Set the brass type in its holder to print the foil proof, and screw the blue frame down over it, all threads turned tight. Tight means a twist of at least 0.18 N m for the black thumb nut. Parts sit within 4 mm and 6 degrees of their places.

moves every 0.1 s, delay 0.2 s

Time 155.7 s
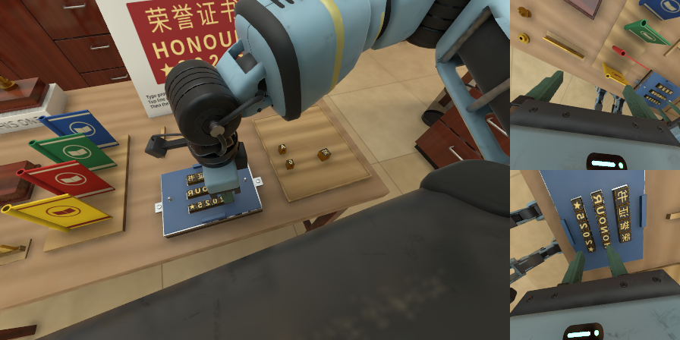C559 R492597299500600500477500597040e564523319 L394556273500600500585500553110e369523204 E480558

R528502556500504500500
R528501557501504499500
R528501557501504499500
R528501557500504500500e520503497
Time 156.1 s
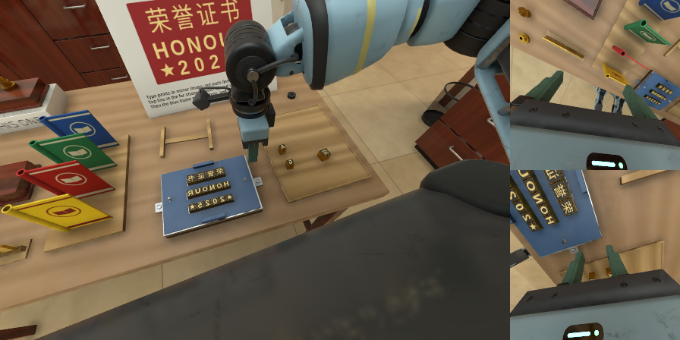C559 R505598324500600500483500599040e580527319 L394557273500600500585500553110e369523204 E480558

R528501557500504500500
R528501557501504500500
R528501556501504500500
R528501556501504500500
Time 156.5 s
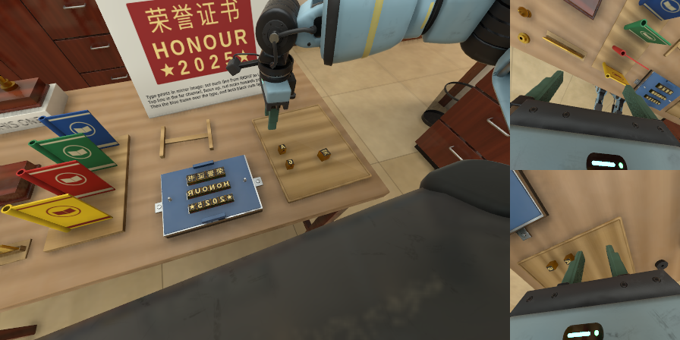C559 R517599349500600500489500599040e586530318 L394556273500600500585500553110e369523204 E480558

R527501556501504499500
R526501554500504499500
R522502546500504500500
R516505534501503500500
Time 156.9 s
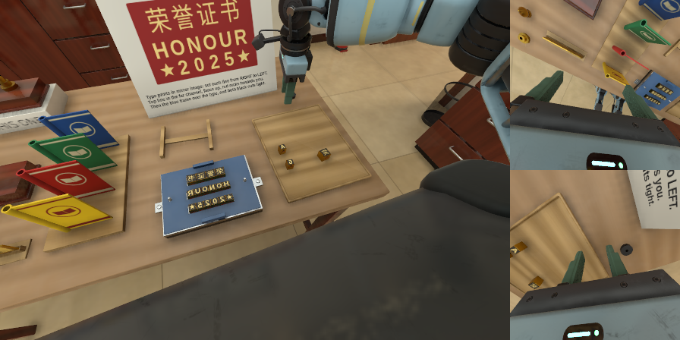C559 R531599376500600499496501600040e583534319 L394556273500600500585500553110e369523204 E480558

R508506521
R502507509
R500506503
R500504501
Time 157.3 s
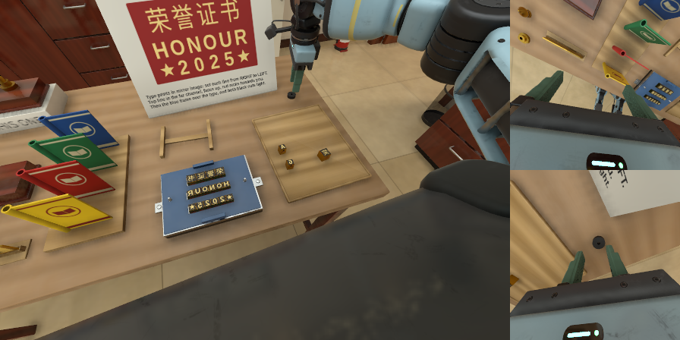C559 R535601384500600500498500600040e577538320 L394556273500600500585500553110e369523204 E480558

R499502500
hold
R500501500
hold
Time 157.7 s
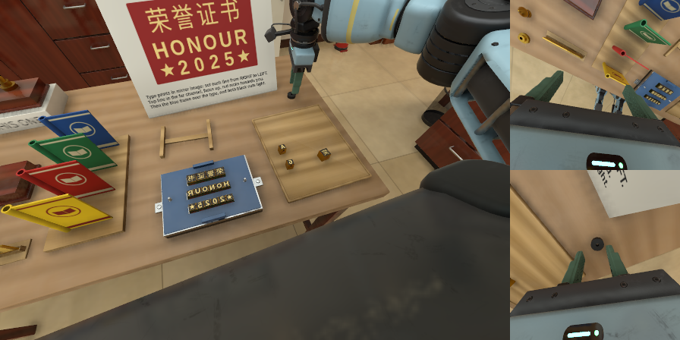C559 R535603384500600500498500600040e577538321 L394556273500600500585500553110e369523204 E480558

R500500500
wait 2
R499507502
R498515504
R498519504
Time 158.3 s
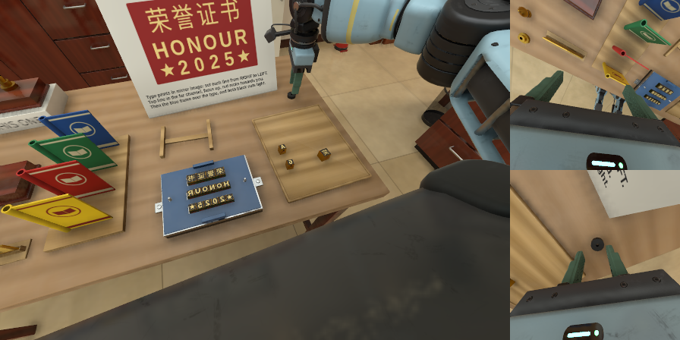C559 R535603384500600500498500600040e577539321 L394556273500600500585500553110e369523204 E480558

R499517502
R500511501
R500506500500500500475
hold
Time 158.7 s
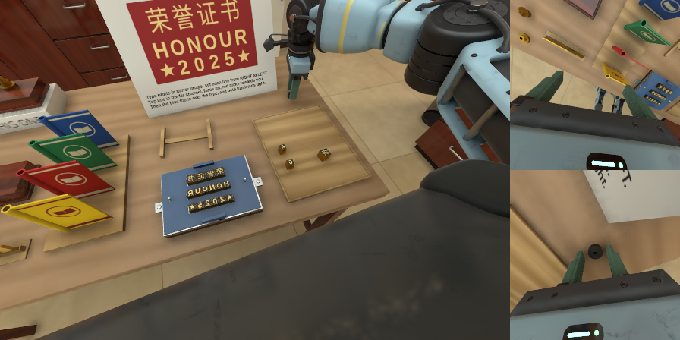C559 R534610385500600500498500600040e574543321 L394556273500600500585500553110e369523204 E480558

R500500500
hold
R500498500
R500491500
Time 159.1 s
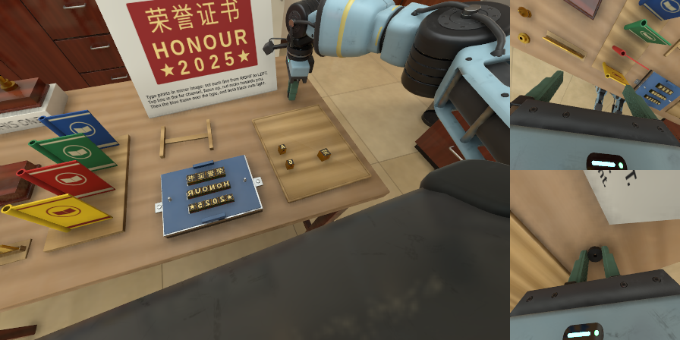C559 R534611385500600500498500600025e574543321 L394556273500600500585500553110e369523204 E480558

R500483500
R500477499
R499475497500497500500
R495480488500487500500e509484499
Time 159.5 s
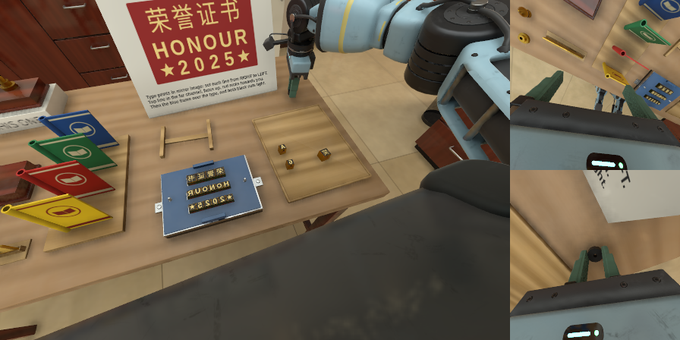C559 R534606385500600500498500600025e575540321 L394556273500600500585500553110e369523204 E480558

R490489477500476500500
R486495466500464500500
R482498458499455499500
R480500453499451499500
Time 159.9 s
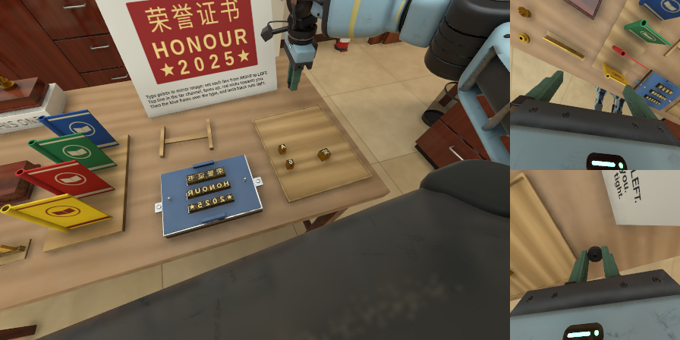C559 R530599376500600501464499593025e582534319 L394556273500600500585500553110e369523204 E480558

R479500452499449500500
R479500452499449500500e508496499
R479500452499449499500e503495498
R479500452500449499500e499498500
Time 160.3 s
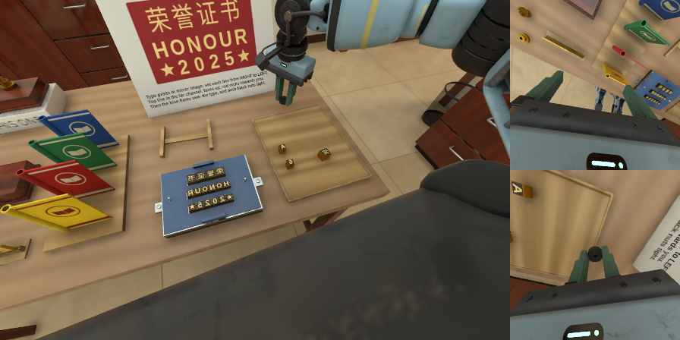C559 R521599355500600501409500542025e588533318 L394556273500600500585500553110e369523204 E480558

R479500452499449500500e498498500
R479499452499449500500e494497501
R479500452499449500500e489497502
R479500451500449499500
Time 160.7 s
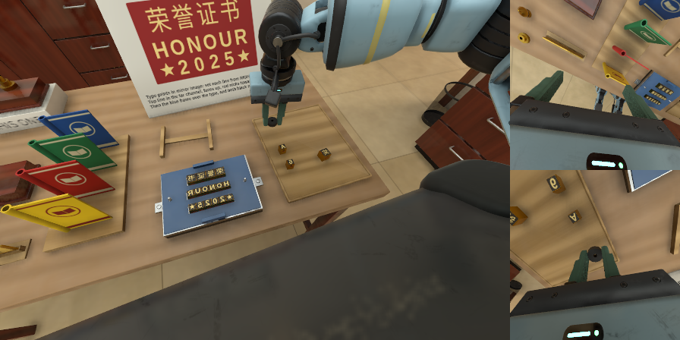C559 R513598336500600501403500474025e586531318 L394556273500600500585500553110e369523204 E480558

R479500452500450499500
R480501455499452500500
R482500459499456500500
R487501468500466500500e483499502
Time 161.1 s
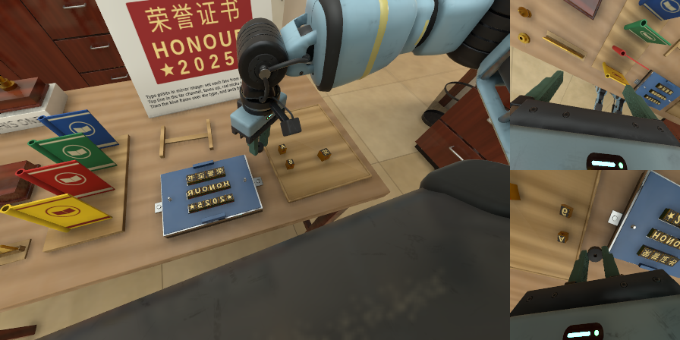C559 R504598315500600501449501414025e578531320 L394556273500600500585500553110e369523204 E480558

R491502479500478500500e488499501
R495504489499488500500e492500500
R498506495499495500500
R500504499
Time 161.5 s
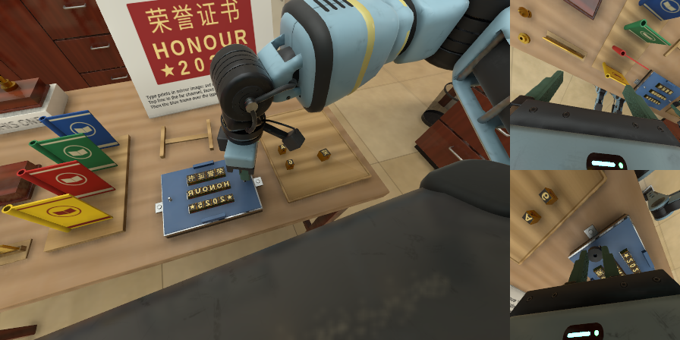C559 R499599303500600500492500400025e572532320 L394557273500600500585500553110e369523204 E480558

R500502500
R500501500
R500501500
hold
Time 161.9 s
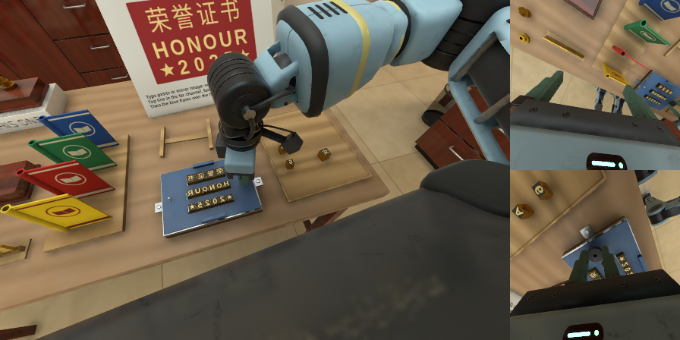C559 R498601302500600500494500400025e572532320 L394556273500600500585500553110e369523204 E480558

hold
hold
R500502500501495500500
R500503500501490500500
R500504500500490500500
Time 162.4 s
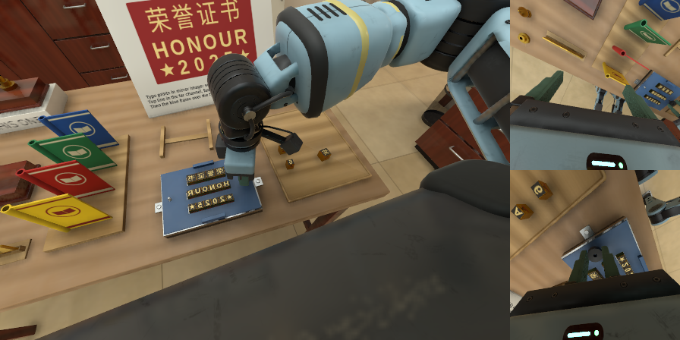C559 R498601302500600500495500400025e572532320 L394556273500600500585500553110e369523204 E480558

R500504500500492500500
R500504500
R500505500
R500506500
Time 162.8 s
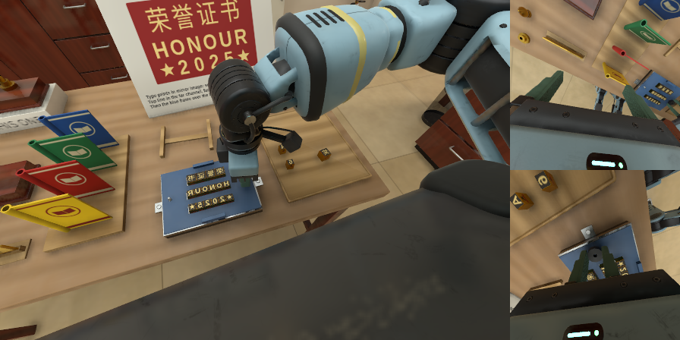C559 R499603302500600500509500400025e571533321 L394556273500600500585500553110e369523204 E480558

R500504500
hold
hold
R500502500
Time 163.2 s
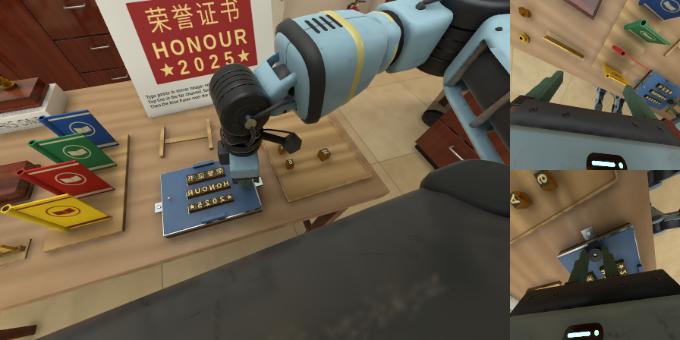C559 R499604302500600500509500400025e572534321 L394556273500600500585500553110e369523204 E480558

R500501500500503500500
R500501500500523500500
R500501500500544500500e499499500
R500501500500553501500
R500501500500554501500e501499500
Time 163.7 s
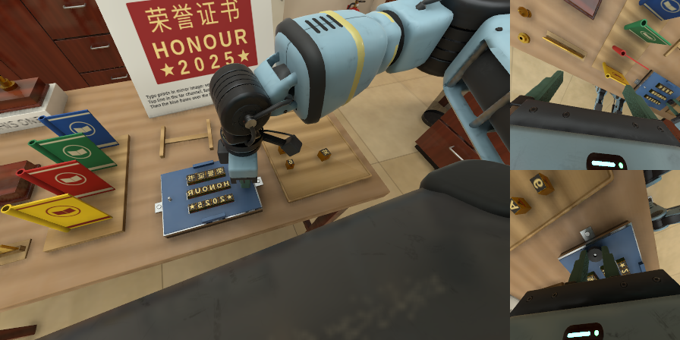C559 R499604302500600500475500403025e571534321 L394556273500600500585500553110e369523204 E480558

R500501500499554501500
R500501500499555501500e498497499
R499501500500555500500
R499501500500554500500
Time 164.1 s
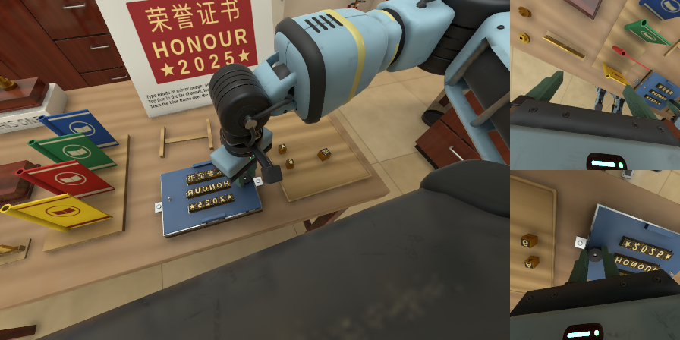C559 R499604302500600500417500444025e571533321 L394556273500600500585500553110e369523204 E480558

R500501500500554501500e500500500
R500501501500555501500
R500501501500555501500e501496500
R500501501500554501500
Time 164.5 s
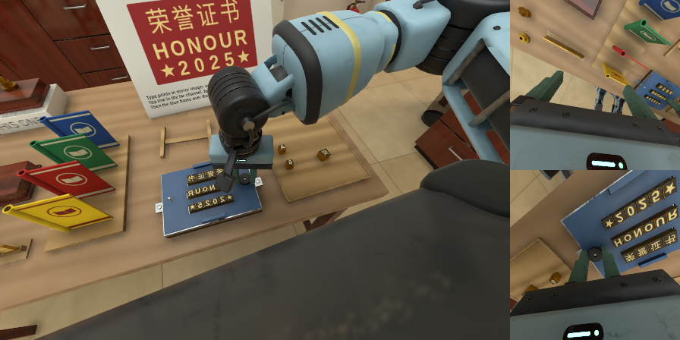C559 R498604302500600500403500523025e571533321 L394557273500600500585500553110e369523204 E480558

R500501501500554501500
R500500501500554501500e501499501
R500500501500555501500
R500500501500555501500e500498499
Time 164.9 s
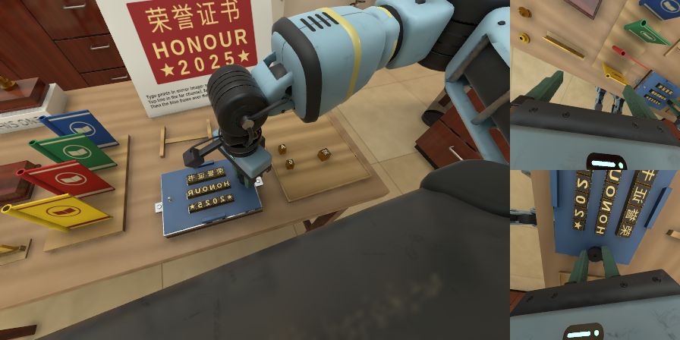C559 R498604302500600500451500587025e570532320 L394556273500600500585500553110e369523204 E480558

R501500501500554501500
R501500501500554500500e499495499
R501500501500554500500
R501500501500554500500
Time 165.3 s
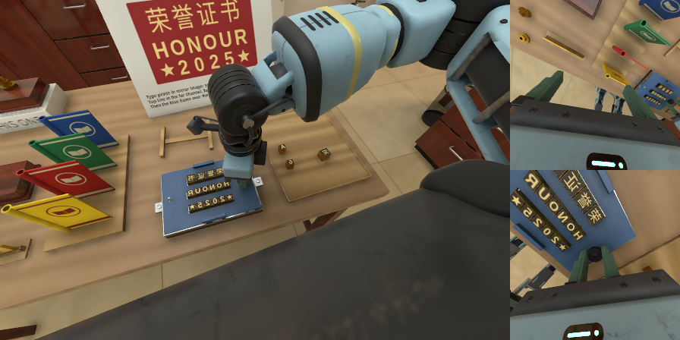C559 R498604302500600500541500591025e570531320 L394556273500600500585500553110e369523204 E480558

R501500500500555500500e501498500
R501500500500555501500
R501500500500554501500e500495499
R501500500499554501500
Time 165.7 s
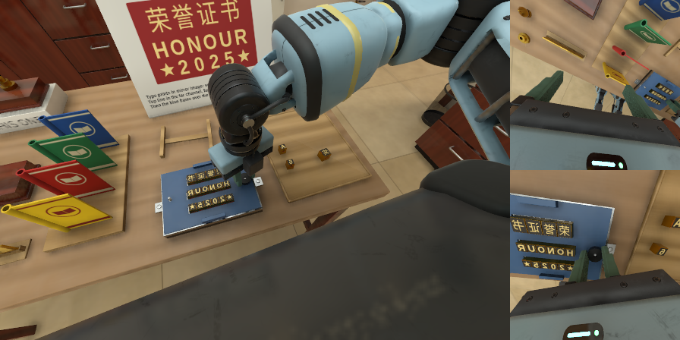C559 R498604303500600500595500531025e570530320 L394556273500600500585500553110e369523204 E480558

R501500500499554501500
R501500500500554501500e500495499
R501500500500555500500
R501500500500551500500
